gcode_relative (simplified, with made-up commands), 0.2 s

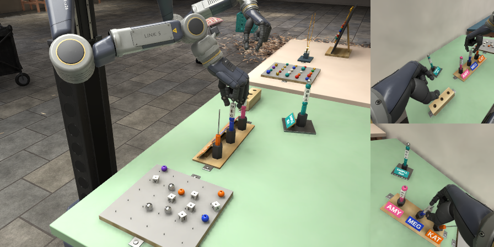R 522 -18 122, -2 13 -99, 99 13 0, 10, tips 15 29 124, 15 63 126, 7 44 71, -10 41 63, -21 39 57. L 451 302 205, 1 -41 -91, -93 33 -15, 18, tips 15 -23 124, 15 -71 126, 6 -43 74, -10 -40 66, -21 -39 59. Base. Camera 824 -792 487, -45 76 -47, 86 51 0

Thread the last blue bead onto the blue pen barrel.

T1 G91 G1 X0.0 Y0.0 Z0.0 A0.0 B0.0 C0.0 S11.7
T1 M100 (middle) 0.1 0.2 1.3
T1 M100 (ring) 0.0 -0.1 2.2
T1 M100 (little) -0.2 0.0 2.1
T2 G91 G1 X0.0 Y0.0 Z0.0 A0.0 B0.0 C0.0 S18.1
